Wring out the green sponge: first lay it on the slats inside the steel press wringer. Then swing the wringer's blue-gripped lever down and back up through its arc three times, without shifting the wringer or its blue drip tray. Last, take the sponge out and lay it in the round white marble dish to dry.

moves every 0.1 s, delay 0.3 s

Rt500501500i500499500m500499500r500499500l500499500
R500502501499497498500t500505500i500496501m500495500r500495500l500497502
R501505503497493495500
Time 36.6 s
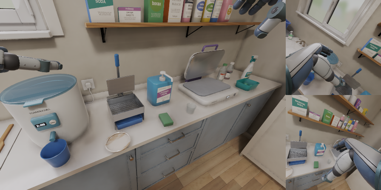C532 R544496302477591535525471593093t515490622i521603619m504605623r487605619l472601598e599532264 L449512298522530593596511474093t515510622i521397619m504395623r487394619l472398598e390538221

R502508507496487491500t500505500m500495500r500496500
R503511510494482487500m500497500r500497500l500498501
R503515512493479485500
R503518513493476484500t500501500i500503499r500499500
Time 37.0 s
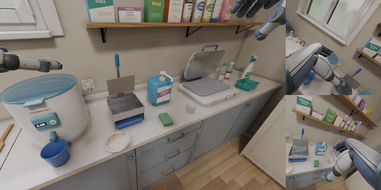C532 R545498304482595527508474596088t515496622i521600620m504599623r488600620l472598600e599533266 L449512298522530593596511474093t515510622i521397619m504395623r487394619l472398598e390538221

R502519514493474484500t500506501i500501500m500498500
R501520515493473484500t500501500i500499501m500499500
R501522516494473484500t500499500
R500522516494474485500i500498501m500501500
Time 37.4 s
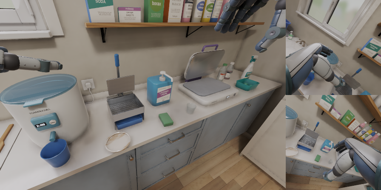C532 R546505308497599515472485595086t515498622i521601620m504598623r488598620l472597601e599536270 L449512298522530593596511474093t515510622i521397619m504395623r487394619l472398598e390538221

R499524515494473485500i500498501
R499525516495473485500
R498526517495472486500
R497526517495472486500
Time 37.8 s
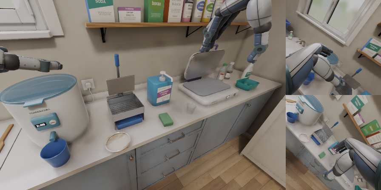C532 R547515315516598508435505576085t515498622i521599621m504598623r488598620l472597601e599538273 L449512298522530593596511474093t515510622i521397619m504395623r487394619l472398598e390538221

R497528518495472486500
R496529517495471487500
R496530517495471488500
R496531517495471488500
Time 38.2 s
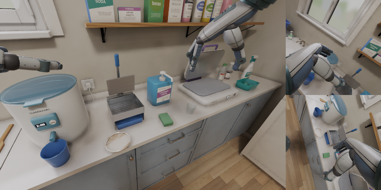C532 R547528324535593512411529537085t515497622i521598621m504598623r488598620l472597601e598539277 L449512298522530593596511474093t515510622i521397619m504395623r487394619l472398598e390538221

R496531517495471488500
R495531517496471488500
R495532517496471488500
R495533517496470488500
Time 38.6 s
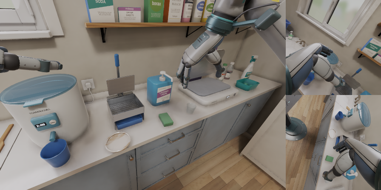C532 R545540331543587522411545498085t515497622i521598621m504598623r488598620l472597601e595540281 L449512298522530593596511474093t515510622i521397619m504395623r487394619l472398598e390538221

R496531517496471489500
R497532517495471489500
R497531516495471489500
R497531516495471489500
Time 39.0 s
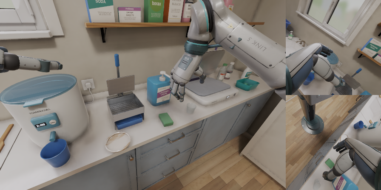C532 R543554339546581536430558458085t515497622i521598621m504598623r488598620l472597601e592540284 L449512298522530593596511474093t515510622i521397619m504395623r487394619l472398598e390538221

R497530516495471489500
R497529516495471489500
R498529516494471489500
R499528517494471489500
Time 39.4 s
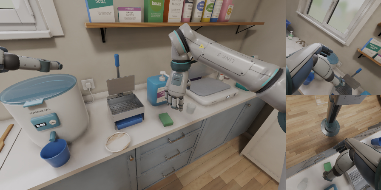C532 R542569348539577551471563427085t515497622i521598621m504598623r488598620l472597601e587540288 L449512298522530593596511474093t515510622i521397619m504395623r487394619l472398598e390538221

R499527517494470489500
R500526517494471489500
R500525517493471489500
R500524516493472489500
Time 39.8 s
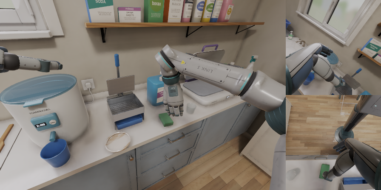C532 R541581356527576559517556419085t515497622i521598621m504598623r488598620l472597601e582539291 L449512298522530593596511474093t515510622i521397619m504395623r487394619l472398598e390538221

R500523516493472489500
R500522517493471488500
R500522518492471488500
R499521517492472489500
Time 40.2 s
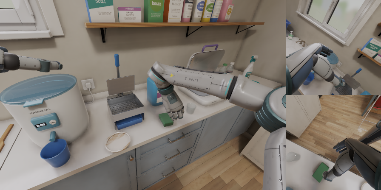C532 R541591362516579559554543428085t515497622i521598621m504598623r488598620l472597601e578540294 L449512298522530593596511474093t515510622i521397619m504395623r487394619l472398598e390538221

R500520517492472488500
R500520517492472488500
R499519517492473488500
R499518517492473488500
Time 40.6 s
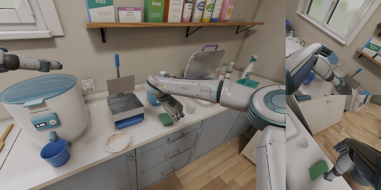C532 R540601370506584554586522455085t515497622i521598621m504598623r488598620l472597601e573541296 L449512298522530593596511474093t515510622i521397619m504395623r487394619l472398598e390538221

R499516515492475489500
R499514513493478490500
R499512512495481492500
R499511510495483493500e502507504
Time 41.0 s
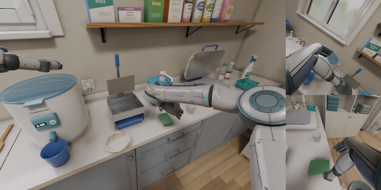C532 R540609377502590544600502492085t515497622i521598621m504598623r488598620l472597601e571542299 L449512298522530593596511474093t515510622i521397619m504395623r487394619l472398598e390538221

R499509508496486494500
R500507507497489495500
R500505504498493496500
hold
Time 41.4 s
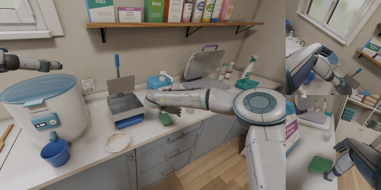C532 R539614382502593536597490520085t515497622i521598621m504598623r488598620l472597601e571545300 L449512298522530593596511474093t515510622i521397619m504395623r487394619l472398598e390538221

hold
hold
R500501501
R499509506
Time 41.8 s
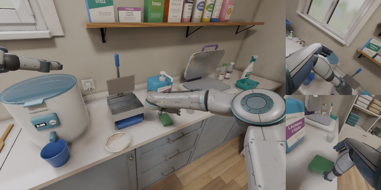C532 R539615382503593535596488524085t515497622i521598621m504598623r488598620l472597601e571545300 L449512298522530593596511474093t515510622i521397619m504395623r487394619l472398598e390538221

R497519512
R496524514
R496525513
R498524509
R499521505
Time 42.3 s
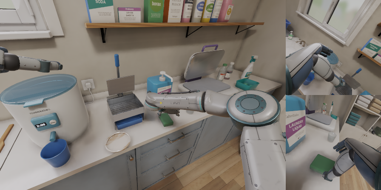C532 R538621386503594535596488524085t515497622i521598621m504598623r488598620l472597601e567550304 L449512298522530593596511474093t515510622i521397619m504395623r487394619l472398598e390538221

R500517502
R500512501
R500506501
hold
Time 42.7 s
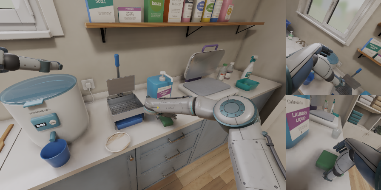C532 R537631389503594535596488524085t515497622i521598621m504598623r488598620l472597601e565556307 L449512298522530593596511474093t515510622i521397619m504395623r487394619l472398598e390538221

hold
Rt500504500i500495501m500494500r500495500l500498501
Rt500510500i500489502m500488500r500489500l501494503
Rt500511500m500488500r500489500l501494503
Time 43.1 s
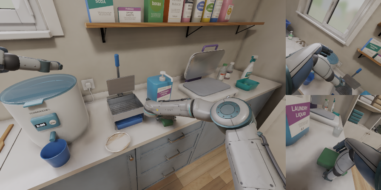C532 R537633390503593535596488524085t515497622i521598621m504598623r488598620l472597601e564556307 L449512298522530593596511474093t515510622i521397619m504395623r487394619l472398598e390538221

Rt500510500i500489501m500488500r500489500l500492503
Rt500508500m500490500r500489500l500490503
Rt500506500i500494500m500495500r500496500l500490503
Rt500507500i500495500m500495500r500495500
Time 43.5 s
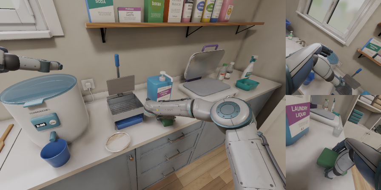C532 R537633390503593535596488524060t515508622i521584623m504584623r488584620l472589604e564556307 L449512298522530593596511474093t515510622i521397619m504395623r487394619l472398598e390538221

Rt500505500i500499500m500499500r500494500
R500498500t500501499i500497500m500497499r500493500l500495501
R499488500t499501499i500496500m500496499r500493499l500494501
R498475500
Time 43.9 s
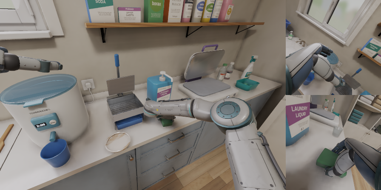C532 R537633390503593535596488524054t516511623i521581623m504580623r488580620l472581607e564556307 L449512298522530593596511474093t515510622i521397619m504395623r487394619l472398598e390538221

R491464500500497500500t499503500m500497500
R483459500500494500500i500498500r500496500l500498500
R475458500500491500500t499504499i500498500m500497500
R470460501499490500500t499505499i500497500m500497500r500496500l500498500
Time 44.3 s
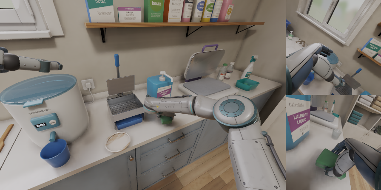C532 R535621390502593536595488527053t516510623i521578623m504577623r487575619l472575608e564551305 L449512298522530593596511474093t515510622i521397619m504395623r487394619l472398598e389538221

R468462502500489500500m500497500
R465466503500489500500i500497500l501498500
R461470505500489500500t499504499i500497500m500497500r500496500l501498500
R457477507500489500500i500497500m500497500l500498500
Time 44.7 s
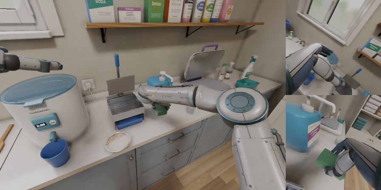C532 R523606390497594535591488540049t516512622i521577623m504576623r487573620l472573608e561544302 L449512298522530593596511474093t515510622i521397619m504395623r487394619l472398598e390538221

R455485507500489500500t499504499i500497500m500497500r500496500l500498500
R452491505500489501500r500496499l500498500
R452496501501489501500m500497500l500498500
R454499497501490500500i500497500r501496499
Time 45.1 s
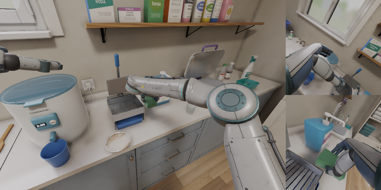C532 R505595392492594534583488554047t517513622i521576623m504574623r487572620l472571608e551543302 L449512298522530593596511474093t515510622i521397619m504395623r487394619l472398598e390538221

R459500495500491500500l500498500
R464502494500492500500r500496500
R471502495501493501500m500497499r500496500
R477502496500495501500l501498500
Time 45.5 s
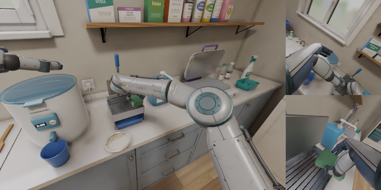C532 R483594391486594532573488567045t517513622i521575623m504573624r488570620l472570608e540545303 L449512298522530593596511474093t515510622i521397619m504395623r487394619l472398598e390538221

R487501497500497500500
hold
hold
hold
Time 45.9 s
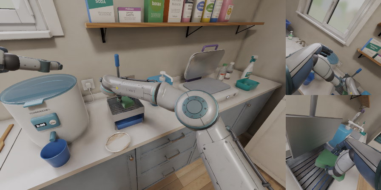C532 R474595389484594531568488572045t517513622i521574623m503572623r487569620l472568608e534547303 L449512298522530593596511474093t515510622i521397619m504395623r487394619l472398598e390538221

hold
R499510507
R497520514
R496526515
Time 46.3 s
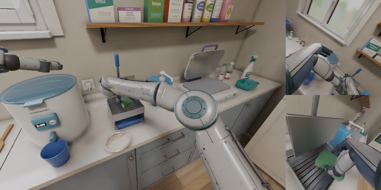C532 R474595390484594531568488572045t517513622i521574623m503572623r487569620l472568608e534547303 L449512298522530593596511474093t515510622i521397619m504395623r487394619l472398598e390538221

R497527512
R498526507
R500523504
R500519502
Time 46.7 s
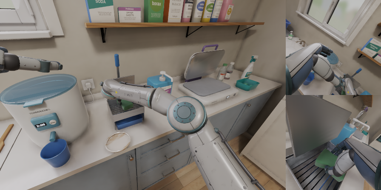C532 R473605395484594531568488572045t517513622i521574623m503572623r487569620l473568608e530555305 L449512298522530593596511474093t515510622i521397619m504395623r487394619l472398598e390538221

R499514501
R499507500
hold
hold
